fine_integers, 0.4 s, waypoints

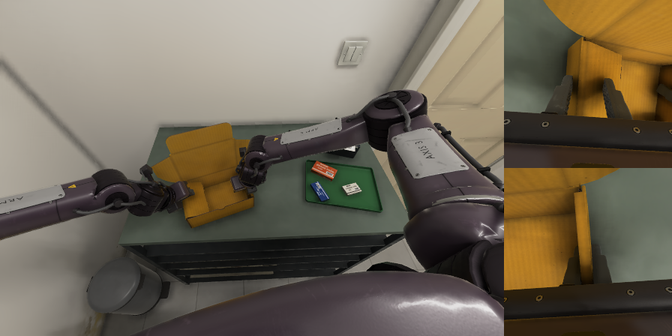R 535 -109 21, 40 3 -92, 9 -100 1, 9. L 517 103 75, 47 -26 -84, 8 -94 34, 39. Base. Head -16 52. Camera 125 -19 670, 59 -17 -79, -27 -96 0
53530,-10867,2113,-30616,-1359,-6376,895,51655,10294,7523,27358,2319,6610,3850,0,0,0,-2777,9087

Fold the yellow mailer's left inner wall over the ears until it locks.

53547,-10734,1316,-30381,-1452,-7011,0,52136,10157,4523,30349,1435,7013,2640,0,25,4,-2771,9086
